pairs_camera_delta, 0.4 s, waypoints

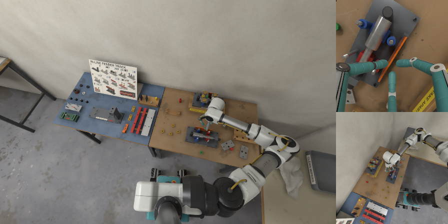R 281 106 1132, -1 49 87, 22 -85 48, 18, tips 0 -16 199, 13 8 200, -13 8 199. Base. Camera 1171, 0 -45 -89

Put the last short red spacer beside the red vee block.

position x=+0 y=-8 z=-16 rotation rx=-0.3 ry=+0.0 rz=+0.0 grip=-1 thumb thumb_x=+0 thumb_y=+0 thumb_z=+0 index index_x=+0 index_y=+0 index_z=+0 middle middle_x=+0 middle_y=+0 middle_z=+0 | base forward=+0 left=+0 turn_left=+0.0
